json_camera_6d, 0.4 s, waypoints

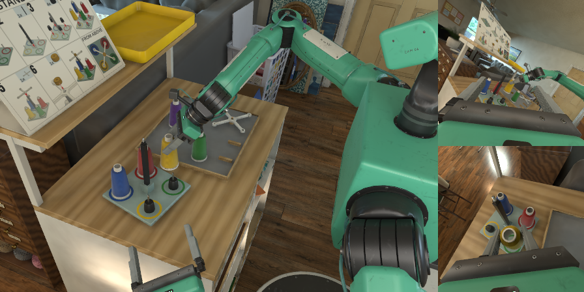R -155 -4 1058, -69 61 39, -15 -65 75, 44. L -117 194 718, -30 -76 57, 93 -38 -2, 110. Base. Camera 865, 7 -77 -64
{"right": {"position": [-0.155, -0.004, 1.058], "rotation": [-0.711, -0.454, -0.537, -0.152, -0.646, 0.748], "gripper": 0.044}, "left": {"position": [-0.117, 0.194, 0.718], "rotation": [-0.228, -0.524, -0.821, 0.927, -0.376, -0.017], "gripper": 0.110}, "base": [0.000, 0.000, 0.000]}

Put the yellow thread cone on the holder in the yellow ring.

{"right": {"position": [-0.188, 0.055, 0.980], "rotation": [-0.677, -0.374, -0.633, -0.320, -0.625, 0.712], "gripper": 0.039}, "left": {"position": [-0.117, 0.195, 0.717], "rotation": [-0.228, -0.525, -0.820, 0.927, -0.375, -0.017], "gripper": 0.110}, "base": [0.000, 0.000, 0.000]}
